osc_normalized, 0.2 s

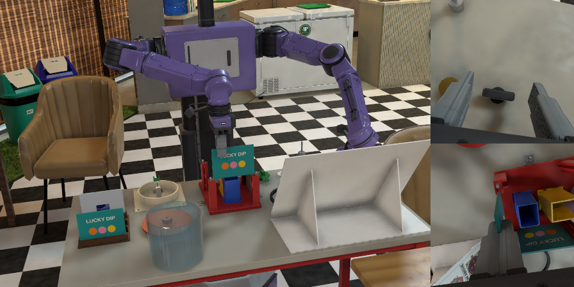R 534 -63 206, 0 0 -100, -100 2 0, 3. L 475 363 60, -61 1 -79, 1 100 0, 67. Base. Camera 1896 -327 770, -92 17 -36, 20 98 -5

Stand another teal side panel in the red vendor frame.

[0.001, 0.001, -0.085, -0.001, 0.007, 0.007, 1.00, 0.000, 0.000, 0.000, 0.000, 0.000, 0.000, -0.42, 0.000, 0.000, 0.000]
